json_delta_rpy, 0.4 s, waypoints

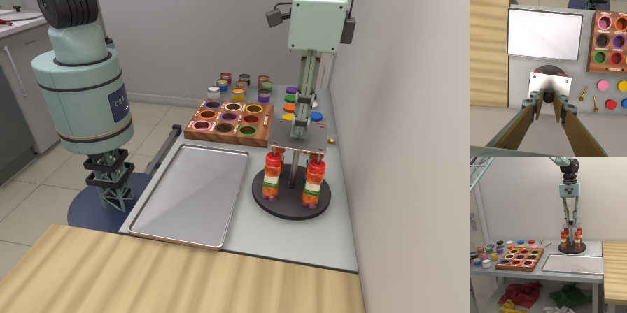R 807 -421 1053, 0 0 -100, 8 100 0, 26. Camera 768 -981 1365, -14 79 -59, 98 18 1

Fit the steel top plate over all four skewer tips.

{"arm": {"position": {"x": -0.7, "y": 0.2, "z": -13.0}, "grip": 0.09}}
